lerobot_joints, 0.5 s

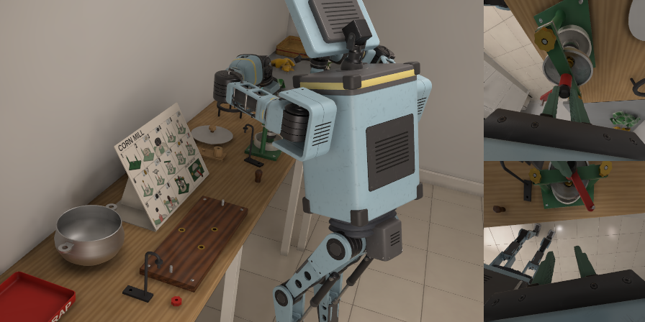R joints 113 46 -75 126 103 -103 44, 362 -181 282, 0 0 -100, 62 -79 0, 38. L joints 108 5 -90 73 -78 64 -28, 514 -120 201, -2 -48 -88, 100 -4 0, 20. Torso joints 469. Base. Camera -941 1368 1020, 65 -60 -47, -64 -76 10
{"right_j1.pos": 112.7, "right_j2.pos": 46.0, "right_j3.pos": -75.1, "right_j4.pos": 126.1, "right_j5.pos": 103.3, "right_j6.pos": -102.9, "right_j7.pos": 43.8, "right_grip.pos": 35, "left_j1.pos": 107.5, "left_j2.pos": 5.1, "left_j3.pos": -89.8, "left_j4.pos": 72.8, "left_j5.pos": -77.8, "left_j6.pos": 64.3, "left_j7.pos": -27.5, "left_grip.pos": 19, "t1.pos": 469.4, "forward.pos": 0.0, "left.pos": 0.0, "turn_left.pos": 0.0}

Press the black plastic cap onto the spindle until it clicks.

{"right_j1.pos": 112.7, "right_j2.pos": 46.0, "right_j3.pos": -75.1, "right_j4.pos": 126.0, "right_j5.pos": 103.3, "right_j6.pos": -102.9, "right_j7.pos": 43.7, "right_grip.pos": 35, "left_j1.pos": 107.0, "left_j2.pos": 5.0, "left_j3.pos": -90.1, "left_j4.pos": 72.7, "left_j5.pos": -78.2, "left_j6.pos": 63.9, "left_j7.pos": -27.7, "left_grip.pos": 0, "t1.pos": 469.2, "forward.pos": 0.0, "left.pos": 0.0, "turn_left.pos": 0.0}
